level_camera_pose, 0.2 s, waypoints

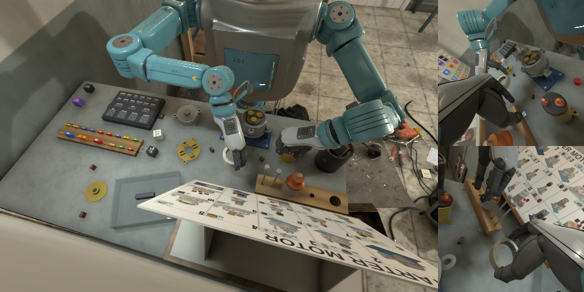R 28 565 318, 1 100 0, 24 -1 -97, 65, tips 15 7 124, 24 86 125, 6 87 125. L 178 534 298, 1 100 0, 96 0 -28, 14, tips 15 -26 124, 15 -68 125, 7 -43 74. Base. Camera 668, -3 85 52, 100 4 0
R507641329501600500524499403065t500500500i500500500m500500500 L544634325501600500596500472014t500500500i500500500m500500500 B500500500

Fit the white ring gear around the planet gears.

R512630339501600500524500403050t501516499i499490500m500491499 Lm499500499
